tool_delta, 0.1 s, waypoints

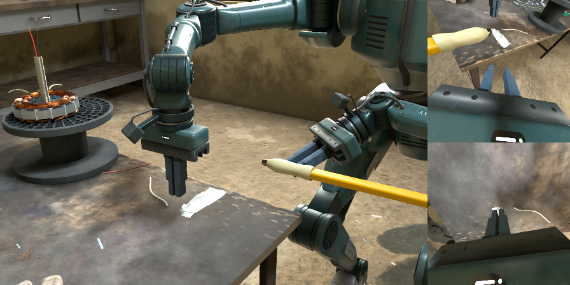R -73 372 691, -1 100 1, -86 -1 52, 3. L 152 381 790, -85 48 -20, -22 0 98, 22. Camera 432, -1 38 92, 100 2 0

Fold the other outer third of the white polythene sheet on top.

R491506460500500498516 L499500477500496500512
